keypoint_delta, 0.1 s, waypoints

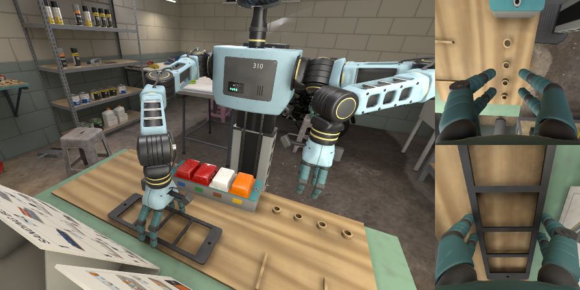R -127 440 387, 0 100 0, -43 0 -90, 106, tips 19 -61 131, 19 61 131, -19 61 131, -19 -60 131. L 250 336 428, -2 100 0, 38 1 92, 36, tips 19 26 131, 19 -27 131, -19 -28 131, -19 27 131. Base. Camera 464, 2 47 89, 100 -4 0

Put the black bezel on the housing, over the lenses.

R500500500493500485506500514t500502500i500494502m500494502r500506502 L536505481500499497505500507t500499500i500502500m500501499r500498500 B500501500
